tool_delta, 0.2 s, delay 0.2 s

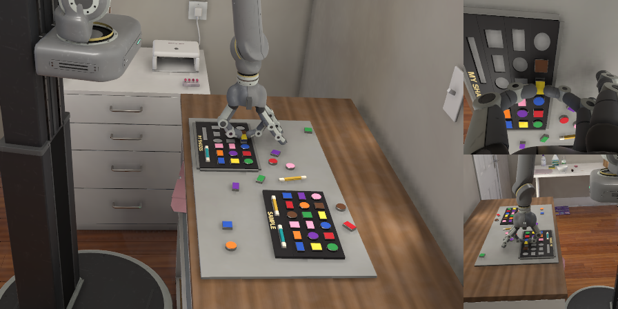R 107 868 1551, 4 100 0, 99 -4 10, 10, tips 0 -19 158, 30 109 169, 0 15 160, -30 110 169. Base. Camera 899, 4 52 86, 100 -8 0

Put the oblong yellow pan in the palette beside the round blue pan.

R500500502500500500490t500503498i500500500m500496498r500506495 B500500500
